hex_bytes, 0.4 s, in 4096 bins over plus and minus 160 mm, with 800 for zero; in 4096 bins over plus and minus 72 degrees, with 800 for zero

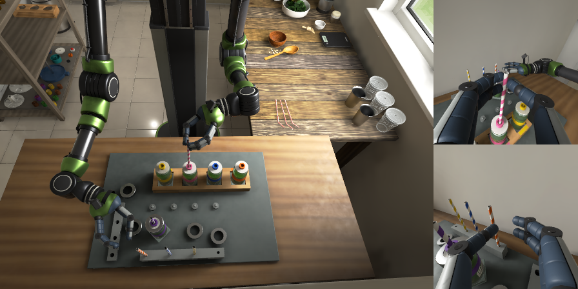R -235 787 127, 52 21 -83, -85 0 -53, 24, tips 0 -21 145, 12 20 147, -12 20 147. L -44 651 386, -56 18 -81, -82 -1 57, 3, tips 0 10 146, 12 -10 147, -12 -11 147. Base. Camera 1808, 5 86 51, 100 -6 0

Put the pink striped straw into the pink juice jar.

800800800800800800D018008008008008008008008008005217FD889800800800FFF800800800800800800800800800800800800
